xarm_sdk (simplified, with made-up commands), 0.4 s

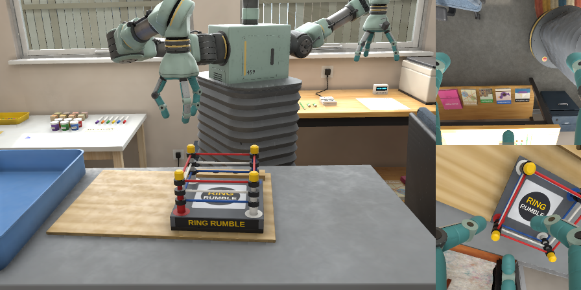R 475 -458 274, 1 -1 -100, 62 79 0, 61, tips 0 -38 146, 33 19 147, -33 19 147. L 299 394 328, 0 -1 -100, 0 -100 1, 142, tips 0 82 147, 71 -41 147, -71 -41 147. Base. Camera 1346 -809 528, -83 43 -34, 47 88 -2
right.set_servo_cartesian([475.4, -458.4, 273.8, -179.9, 0.4, 141.8])
right.set_gripper_position(362)
right.move_thumb(0.0, -38.3, 146.4)
right.move_index(33.4, 19.2, 146.6)
right.move_middle(-33.0, 19.1, 146.9)
left.set_servo_cartesian([298.8, 394.5, 327.8, 179.7, 0.1, -0.1])
left.set_gripper_position(850)
left.move_thumb(0.0, 82.0, 146.6)
left.move_index(71.1, -41.1, 146.5)
left.move_middle(-71.1, -41.0, 146.5)
base.move(0.0, 0.0, 0.0)

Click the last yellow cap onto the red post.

right.set_servo_cartesian([467.0, -452.8, 279.6, -179.9, 0.0, 141.8])
right.set_gripper_position(363)
right.move_thumb(0.0, -38.1, 146.6)
right.move_index(33.5, 19.3, 146.8)
right.move_middle(-33.2, 19.1, 146.8)
left.set_servo_cartesian([299.6, 394.5, 327.6, 179.7, 0.0, -0.1])
base.move(0.0, -0.1, 0.0)
